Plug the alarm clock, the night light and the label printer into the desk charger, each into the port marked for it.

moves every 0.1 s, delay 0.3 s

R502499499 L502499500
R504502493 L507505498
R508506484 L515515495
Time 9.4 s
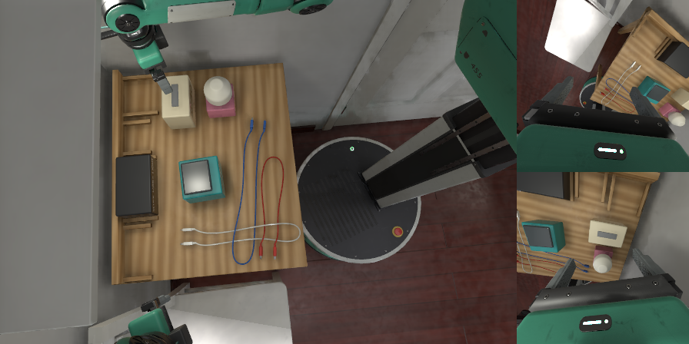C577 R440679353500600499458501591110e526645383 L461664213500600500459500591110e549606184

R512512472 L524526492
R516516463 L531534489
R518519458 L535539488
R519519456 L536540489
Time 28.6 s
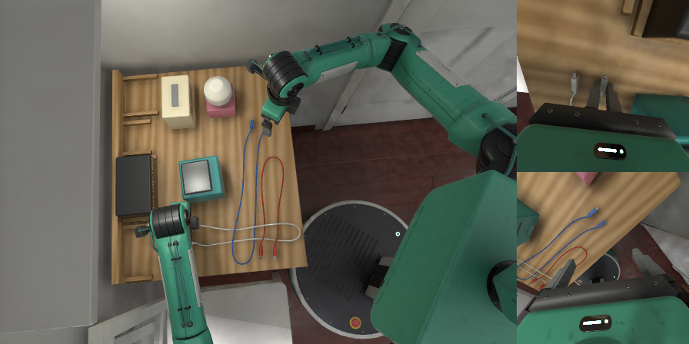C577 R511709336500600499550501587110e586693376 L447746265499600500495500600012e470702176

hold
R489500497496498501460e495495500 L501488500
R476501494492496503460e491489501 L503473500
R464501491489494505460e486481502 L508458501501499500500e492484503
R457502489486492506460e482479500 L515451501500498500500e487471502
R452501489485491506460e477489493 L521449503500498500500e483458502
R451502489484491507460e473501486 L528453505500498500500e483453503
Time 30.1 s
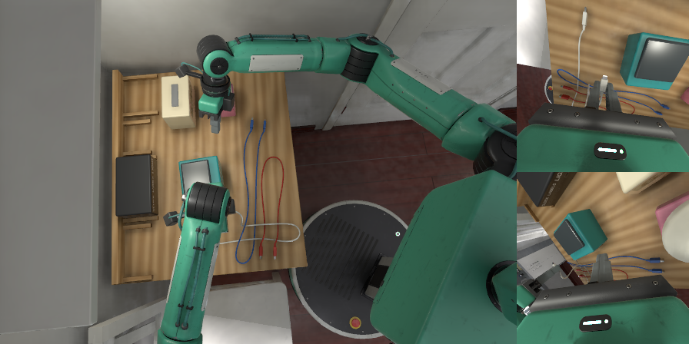C577 R466711325490586450521551583000e562688364 L476715273499600500488500599012e460675183

R482498458486493503500 L508525542501498501500e511509538
R486500464488494502500 L504537532501498501500e511515526
R492508478492496501500 L499539520501498500500e510519515
R497514491 L496534511e507516506
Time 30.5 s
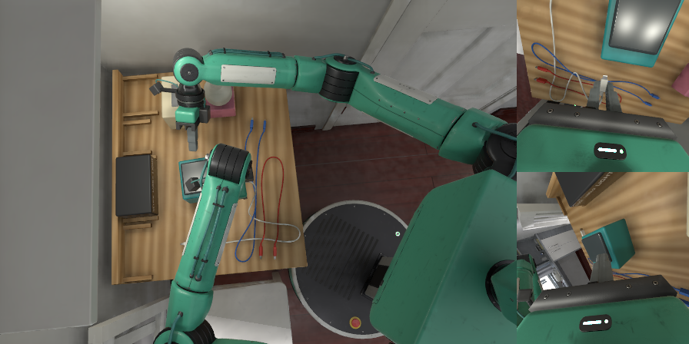C577 R453711311493571430508571570000e549690351 L484717293500600499485501599012e463677205

R500510498 L493528503
L492521500
R502499499 L494512498
hold
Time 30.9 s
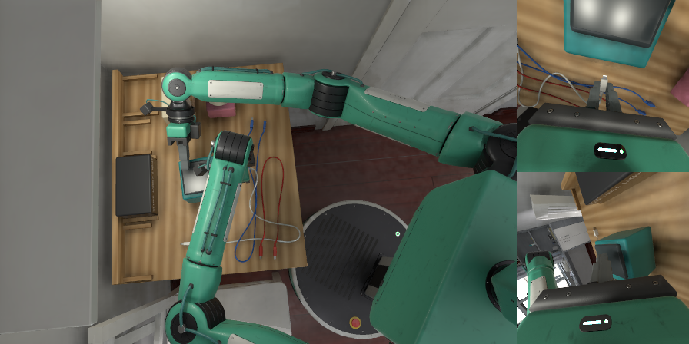C577 R449714301497561421503579561000e544692343 L484732303500600500483500599012e466683213

hold
hold
hold
hold
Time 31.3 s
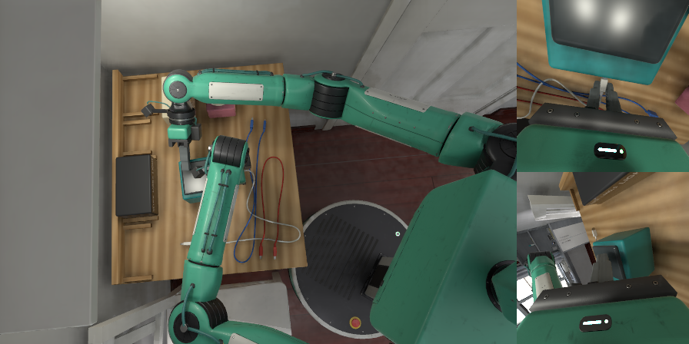C577 R449715301497562421503579562000e544692342 L482739303500600500483500599012e467686212

R500504500 L497499496
R499509500 L494498493
R500510499 L493498493
R501507499 L493499495
R501509499500501500500
R501511499 L498500499
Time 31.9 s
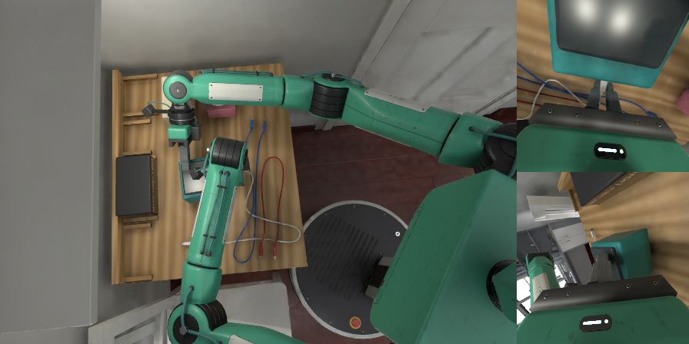C577 R449717301497562421503579562000e544693342 L480738302500600500483500599012e466685210

hold
hold
hold
hold
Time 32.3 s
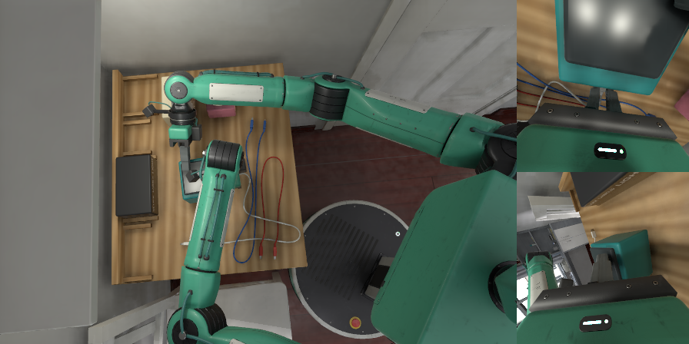C577 R449717301496560420502580560000e544693341 L479738301500600500483500599012e466685209

L499500500
hold
hold
hold
L499499499
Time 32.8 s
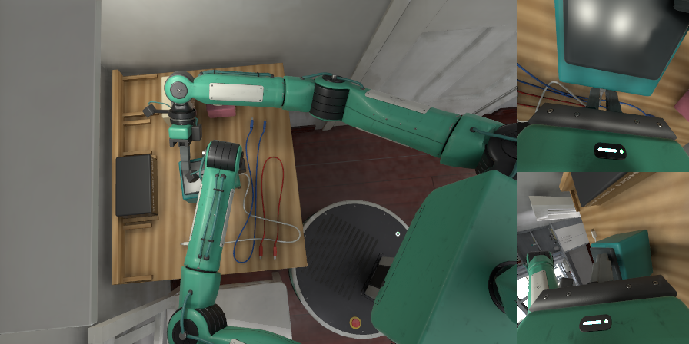C577 R449717301496560420502580560000e544693341 L478738300500600500483500599012e466685209

L498499499
L496499499
L495499499
L494499499
L493499499
L492499498500500501500
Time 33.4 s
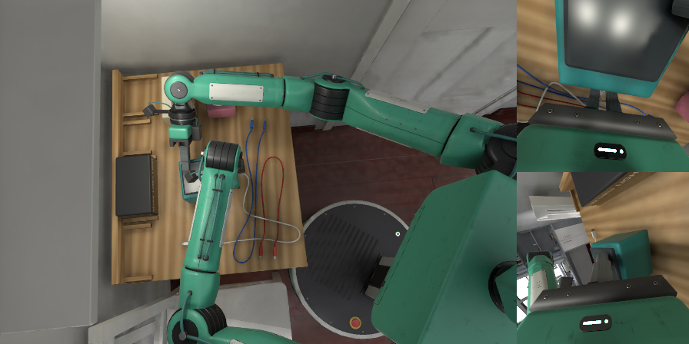C577 R449717301496560420502580560000e544693341 L478738300500600500483500599012e466685209

R501512499 L490499498
hold
hold
L498499500
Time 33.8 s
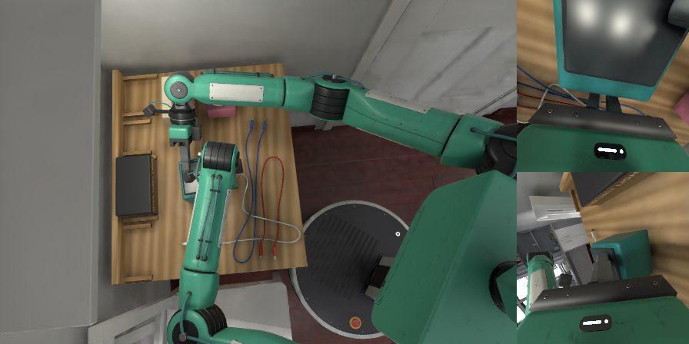C577 R449717301496560420502580560000e544693341 L477738300501600500484500599012e466685208

L501499500
hold
hold
L501498500
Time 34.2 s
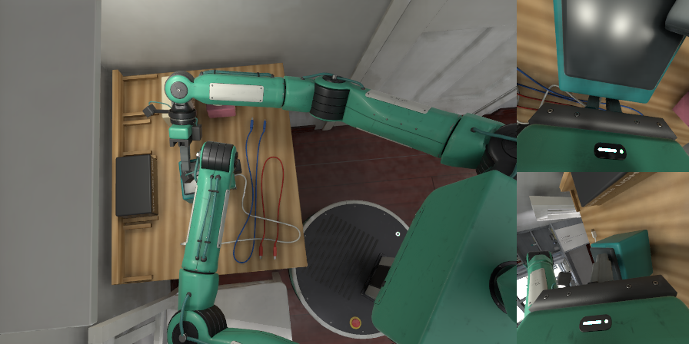C577 R449717301496560420502580560000e544693341 L476738300500600500483500599012e466685208

hold
hold
L500500500
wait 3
L500500500500500500514
L500500500500500500509
hold
hold
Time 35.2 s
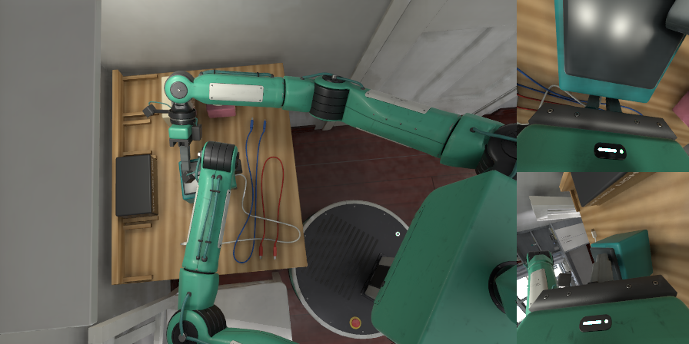C577 R449717301496560420502580560000e544693341 L476738300499600500483500599012e466685208

hold
hold
R501499499 L504487500
R502487501503500499500 L508472501
R506478514505501501500 L508458501
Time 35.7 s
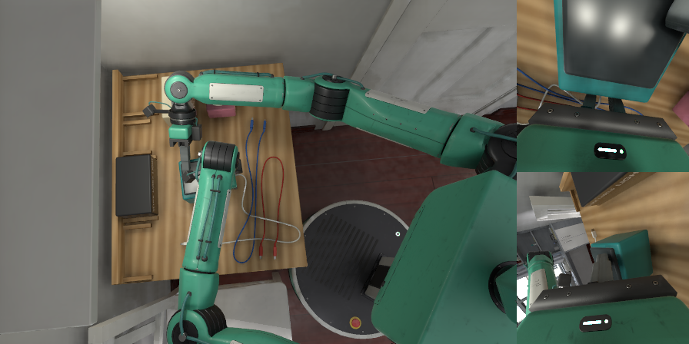C577 R449717301496560420502580560000e544693341 L476738300499600500483500599021e466685208

R513477528507501502500 L505452496501501500503
R519490541509502502500 L495456485504501500500
R521503546511502502500 L484469473506502501494e488486463
R526509546512502502500 L476484463508502501500
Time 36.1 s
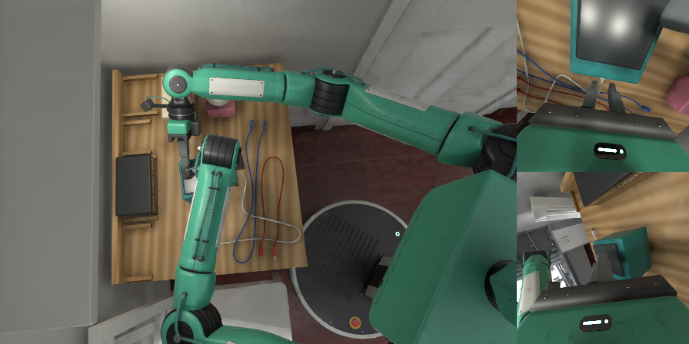C577 R450712305495564423503577564000e545692344 L478726300499600501483499599021e465681209

R532508543512501502500e532500531 L474494457510503501500
R539506537512501502500 L473499455510503500500
R544503530512502502500 L473499455510503501500
R548502525511502502500 L473500456510503501500
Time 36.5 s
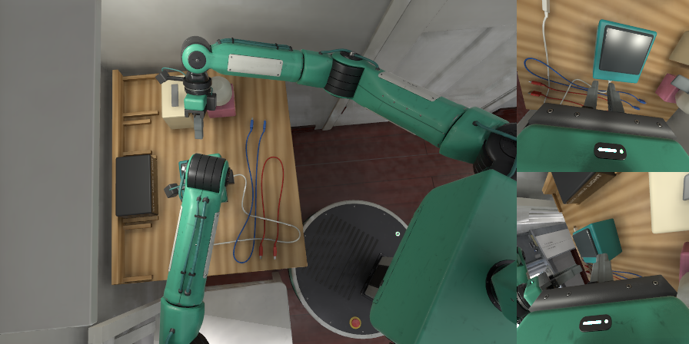C577 R459713324491575435502566575000e554691356 L471715288498599511486489598018e461676195

R549501522510501502500 L473499456510503501500
R550501521511501502500 L473499456510502501500
R550501521511502501500 L473501456510502501500e517497443
R550501521511502501500 L475509459509503501500
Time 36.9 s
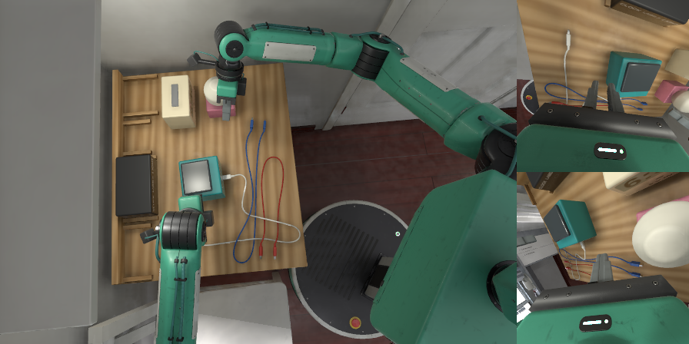C577 R478714337486585449502552585000e573693370 L459714269498597526491474596018e462678167

R550500521510501502500 L478519465508503501500
R550500521510501502500e550489515 L487533479505501500500
R550500522510501501500 L495541492
R549500522511502501500 L500537499
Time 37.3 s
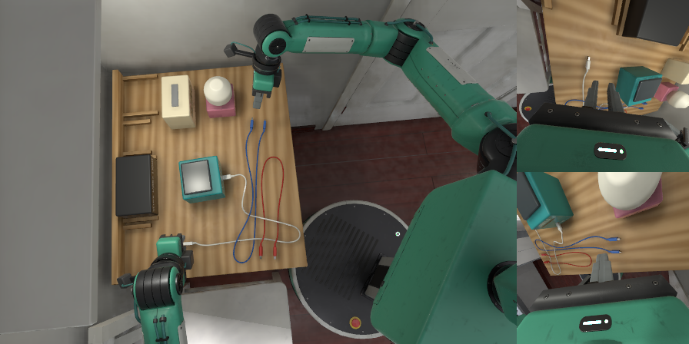C577 R499715347482592464503537593000e595692379 L448717251497592539496460592018e469677142

R550500522511502502500 L501527500
R550500521511501502500 L501513500
R550500521511501502500
R548499520510502501500
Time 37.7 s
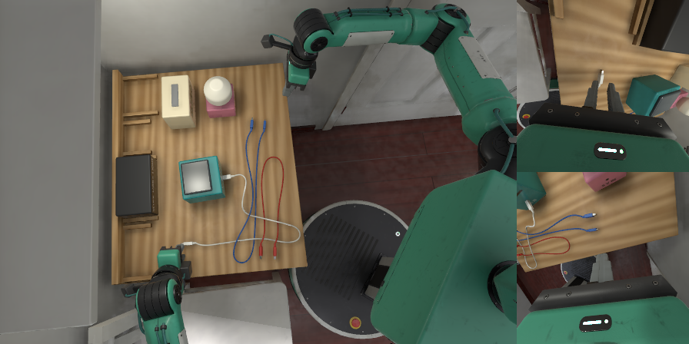C577 R519715357479595479505522597000e617687385 L446732248498591542496458591018e474682136

R546499519509502501500
R537499515508501501500
R526499511506501501500
R513499505
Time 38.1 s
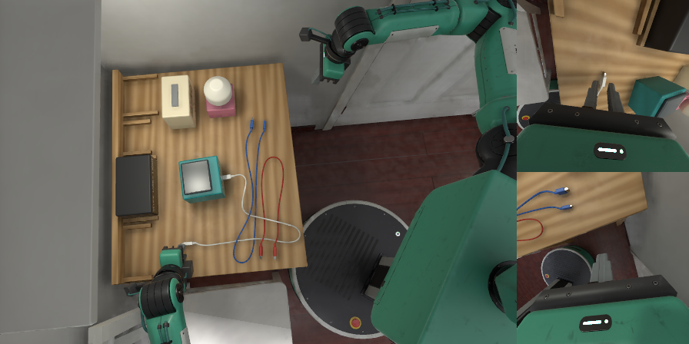C577 R540715366475597495507507599000e642677386 L446734248498591542496458591018e474683136

hold
hold
hold
hold
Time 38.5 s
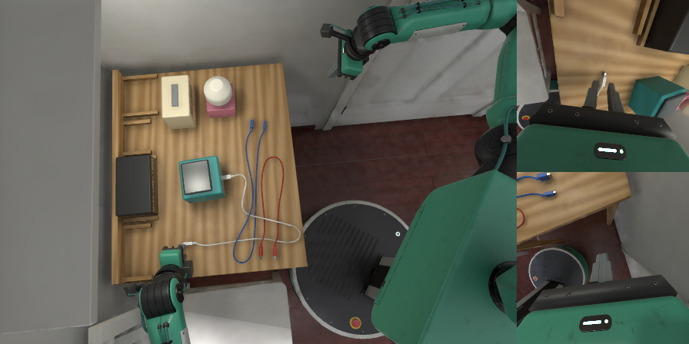C577 R549715370474596502508500600000e656667384 L446734248498591542496458591018e474683136

hold
L501499499
R500500499 L501499498
hold
L501499499
hold
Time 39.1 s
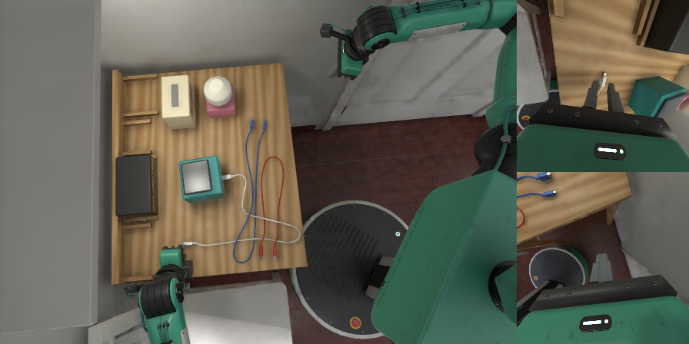C577 R549715370474597502508500600000e656667384 L446734248498591542496458591018e474683136

hold
L504507502
L507514505
L508516506501499500500
L506514505
L504513504
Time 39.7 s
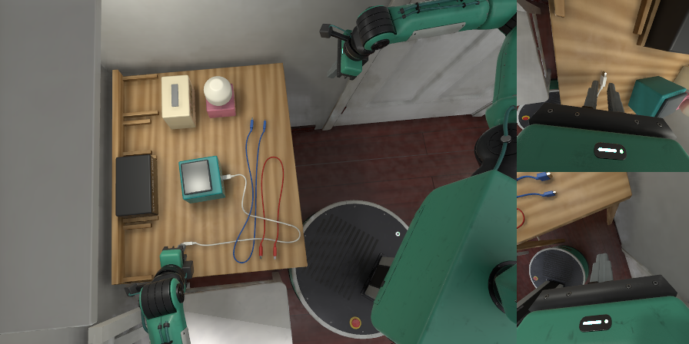C577 R549716370474597502508500600000e656668384 L446735248498591542496458591018e474684136

L502510503
L501506504
L500503505
L500504507
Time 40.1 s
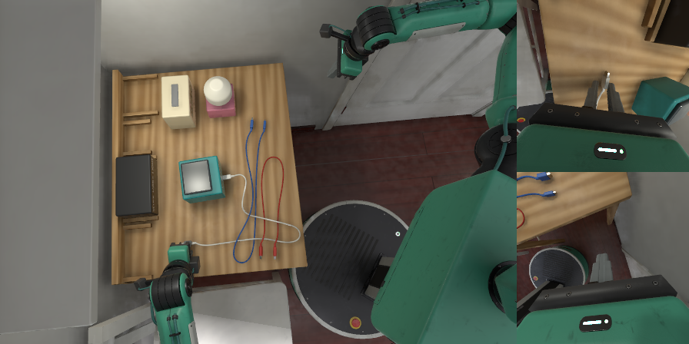C577 R549716370474597502508500600000e656668384 L449742250497590543495457590018e475687137

L500505506498500500500
L500505505491500500500e490500521
L500504505484500499497e485498532
L501504505481500499507e484498539
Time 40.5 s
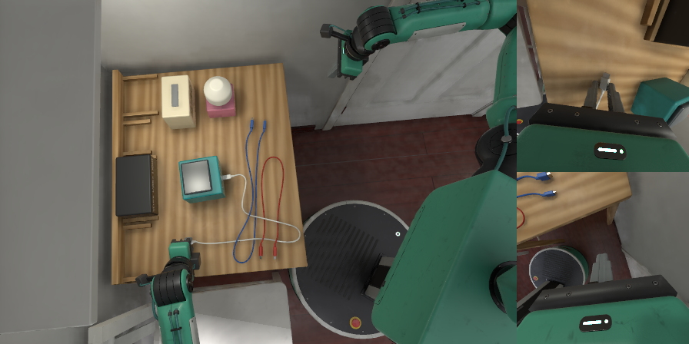C577 R549716370474597502508500600000e656668384 L449743253497590543495456590019e474688140

L501505503480500499500e486498538
L501506501480500499500e488497538
L501505500483499500500
L501504500490500500500
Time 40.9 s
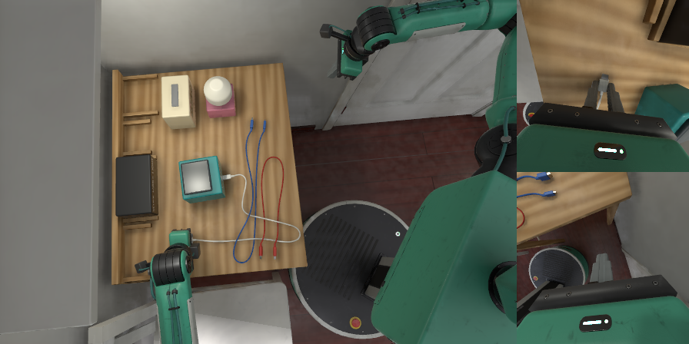C577 R549716370474597502508500600000e656668384 L448745255498597525495475597017e469688151

L501503500497500500490
L501502500
hold
hold
